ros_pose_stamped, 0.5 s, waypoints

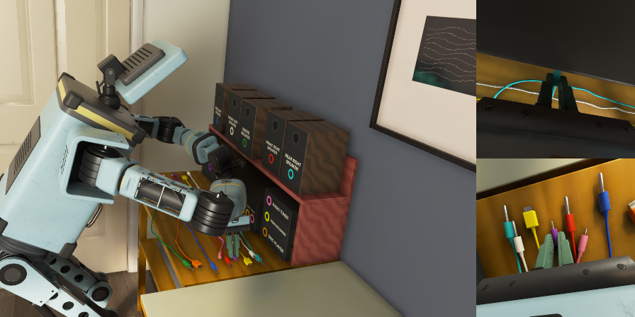R 481 -286 775, 0 -36 -93, -100 2 -1, 9. L 593 -20 820, 36 0 -93, 0 -100 0, 11. Base. Camera -69 -1401 1537, 41 85 -33, 91 -40 9
right_pose: {position: {x: 0.4810, y: -0.2864, z: 0.7749}, orientation: {x: 0.688, y: -0.702, z: 0.133, w: 0.129}}
right_gripper: {position: 0.0092}
left_pose: {position: {x: 0.5926, y: -0.0197, z: 0.8198}, orientation: {x: 0.983, y: 0.002, z: 0.183, w: 0.000}}
left_gripper: {position: 0.0111}
base: {forward: 0.0000, left: 0.0000, turn_left: 0.000}

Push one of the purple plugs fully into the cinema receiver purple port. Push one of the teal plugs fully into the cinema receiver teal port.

right_pose: {position: {x: 0.4806, y: -0.2868, z: 0.7736}, orientation: {x: 0.689, y: -0.701, z: 0.131, w: 0.129}}
right_gripper: {position: 0.0000}
left_pose: {position: {x: 0.6116, y: -0.0190, z: 0.8199}, orientation: {x: 0.980, y: 0.001, z: 0.198, w: 0.001}}
left_gripper: {position: 0.0056}
base: {forward: 0.0006, left: -0.0001, turn_left: 0.000}
